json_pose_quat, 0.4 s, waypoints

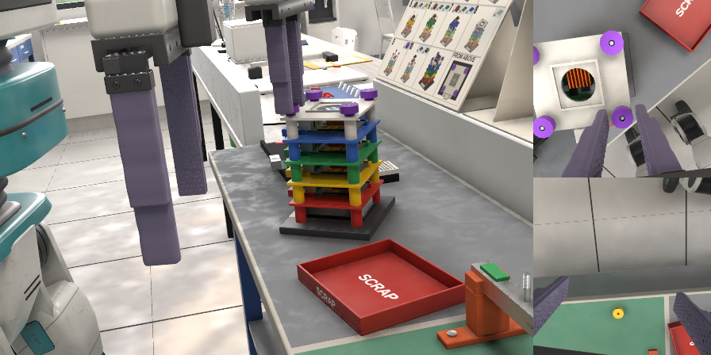R 403 -429 208, 0 0 -100, 0 100 0, 128. L 484 11 195, 0 0 -100, -36 -93 0, 33. Base. Camera 510 -901 379, -7 95 -30, 99 4 -11
{"right": {"position": [0.403, -0.429, 0.208], "rotation": [0.000, 0.001, 1.000, 0.000], "gripper": 0.128}, "left": {"position": [0.484, 0.011, 0.195], "rotation": [0.000, 0.983, -0.182, -0.001], "gripper": 0.033}, "base": [0.000, 0.000, 0.000]}

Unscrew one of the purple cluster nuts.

{"left": {"position": [0.484, 0.011, 0.194], "rotation": [0.000, 0.984, -0.178, -0.001], "gripper": 0.025}}
